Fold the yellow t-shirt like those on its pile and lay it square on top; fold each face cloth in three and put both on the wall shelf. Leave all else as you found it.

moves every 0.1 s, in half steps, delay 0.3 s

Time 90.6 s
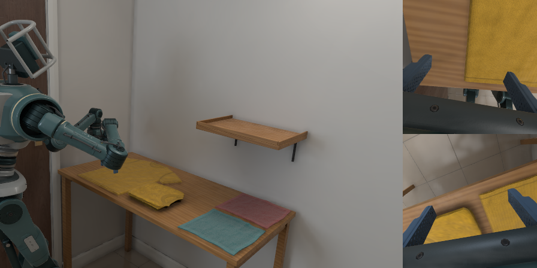C514 R401649631501600500431500572110e424608560 L358656720500600499570499428110e327629658

hold
B503500494
B511501479
B521501460
B528501448
B530501446
B525502454
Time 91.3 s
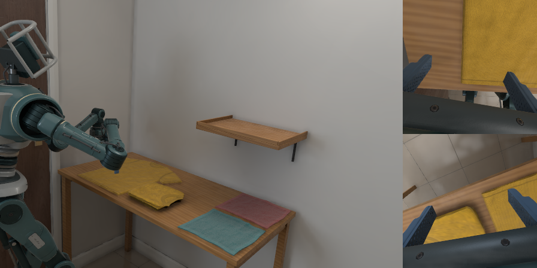C514 R406649628501600500435501576110e424608556 L367656720501600499565499424110e333629660

B515501471
hold
B500500499
B500500499
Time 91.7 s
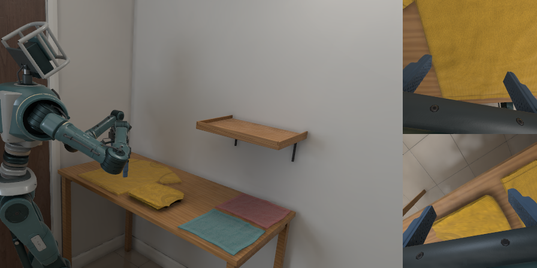C514 R418649622501600500445500584110e426608549 L391656718500600499555499417110e347629663

B502500496
B503500494
B504500492
B505501491
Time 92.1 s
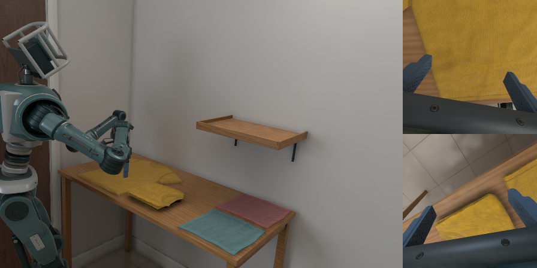C514 R418649622501600500446501584110e426608548 L392656718500600499554499416110e350629663

B506501490
B507501489
B507500487
B507500486
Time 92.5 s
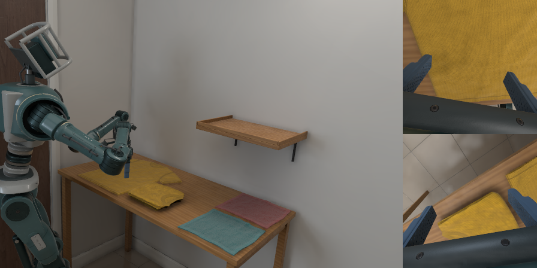C514 R420649620501600500448500585110e426608546 L396656717500600499552499415110e352629663

B508500485
B508501484
B509501483
B509501483
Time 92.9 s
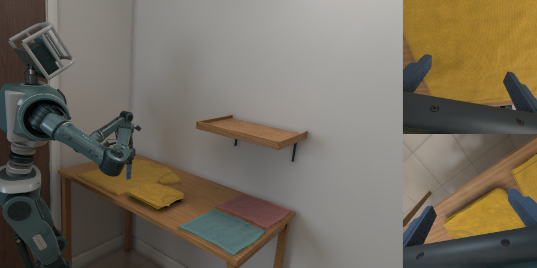C514 R423649618501600500451500587110e426608544 L403656716500600499549499413110e357629663

B509501483
B509501482
B510500482
B510500482
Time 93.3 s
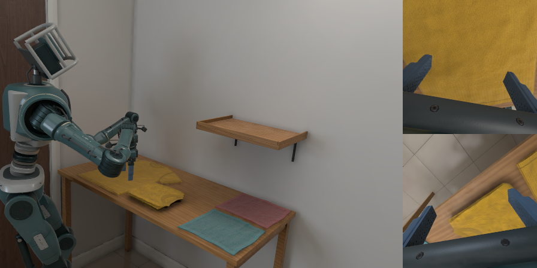C514 R427649615501600500456500590110e426608541 L412656714500600499545499411110e363629663

B510501482
B509501482
B509501482
B509501483
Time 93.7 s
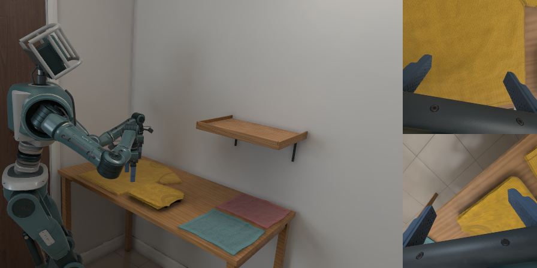C514 R431649611501600500461500592110e426608537 L422656710500600499539499408110e371629663

B509501483
B509500484
B508500485
B507500486
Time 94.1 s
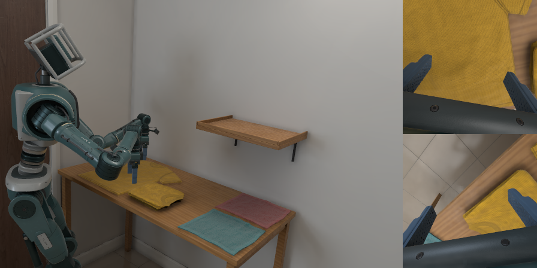C514 R434649608501600500465500594110e426608534 L429656707500600499535499406110e375629663

B507501487
B506501488
B506501490
B505500491
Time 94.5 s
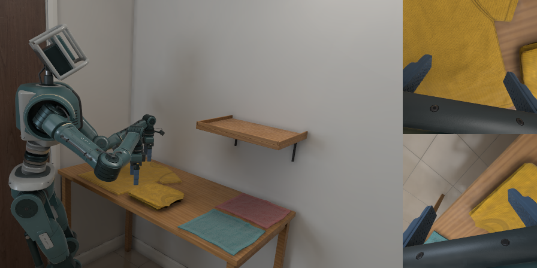C514 R437649604501600500470500595110e425608531 L437656704500600499531499405110e382629662

B504500492
B503500494
B502500496
B502500497
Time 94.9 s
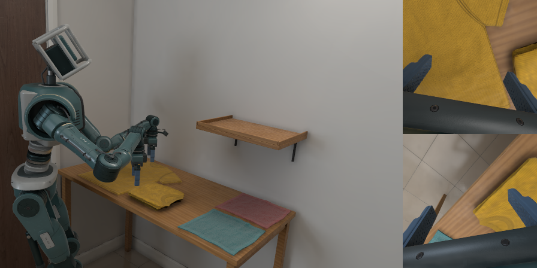C514 R439649602501600500472500596110e425608529 L441656702500600499528499404110e385629661

hold
hold
hold
hold
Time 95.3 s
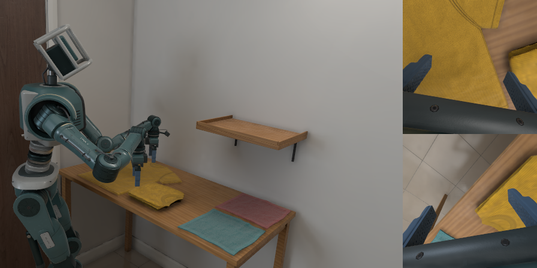C514 R439649601501600500473500596110e425608528 L443656701500600499527499404110e387629661

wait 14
R495500506500498500460 L502498506500498500460
R489498516500496500460e510492510 L506498511500496500460
R481498524500492500460e516484518 L509496518502492499460
R475498531500490500465e516490525 L511494524502490499461
